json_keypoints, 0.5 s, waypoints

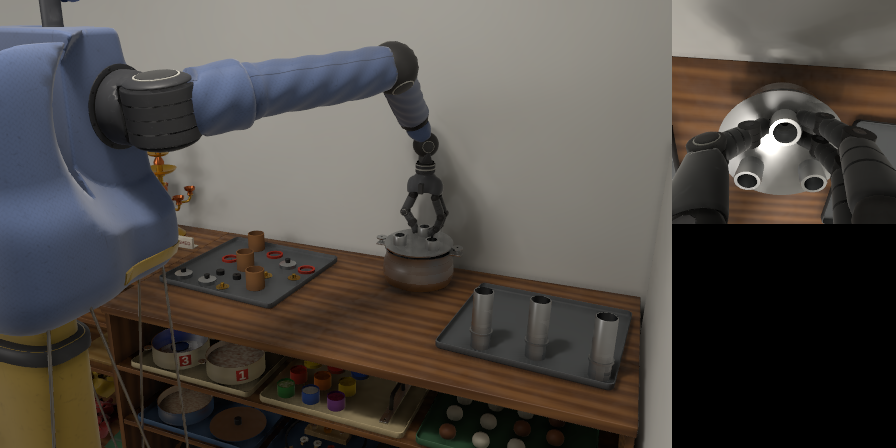R 987 -435 156, 1 -2 -100, 5 -100 2, 31, tips 0 -28 176, 15 25 177, -15 25 178. Base. Camera -838 -1066 823, 84 43 -32, 46 -89 -1
{"arm": {"points": [986.4, -432.7, 275.5, 986.2, -409.7, 155.0, 988.6, -460.2, 156.0], "thumb": [0.0, -28.1, 175.8], "index": [15.2, 24.9, 177.2], "middle": [-15.2, 25.1, 178.0]}, "base": [0.0, 0.0, 0.000]}

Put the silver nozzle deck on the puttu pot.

{"arm": {"points": [988.0, -432.5, 262.4, 987.3, -417.0, 142.0, 989.0, -452.5, 142.7], "thumb": [0.0, 0.7, 163.6], "index": [15.2, 1.5, 169.2], "middle": [-15.2, 0.4, 167.2]}}
